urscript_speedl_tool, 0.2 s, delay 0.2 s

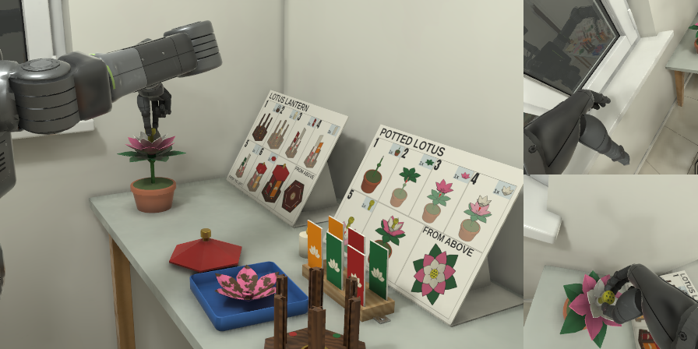R -289 376 1603, 0 100 0, 2 0 100, 21, tips 15 30 124, 24 65 125, 6 66 125, -10 41 65, -21 39 59. L -795 235 1377, 0 100 0, 0 0 -100, 96, tips 15 12 123, 21 -106 124, 4 -106 125, -13 -107 122, -28 -104 102. Camera 591, 0 30 95, 100 0 0

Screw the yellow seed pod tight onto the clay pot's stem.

speedl(in_tool([0.004, 0.001, 0.000, -0.01, -0.02, 1.98]), a=5) # right
rq_move(242) # right
set_thumb([0.000, 0.000, 0.000]) # right
set_index([-0.001, -0.006, -0.006]) # right
set_middle([0.000, 0.000, 0.000]) # right
set_ring([0.000, 0.000, -0.007]) # right
set_little([0.001, 0.000, -0.005]) # right
speedl(in_tool([0.000, 0.000, 0.000, 0.00, 0.00, 0.00]), a=5) # left
rq_move(0) # left
set_thumb([0.000, 0.000, 0.000]) # left
set_index([0.000, 0.000, 0.000]) # left
set_middle([0.000, 0.000, 0.000]) # left
set_ring([0.000, 0.000, 0.000]) # left
set_little([0.000, 0.000, 0.000]) # left
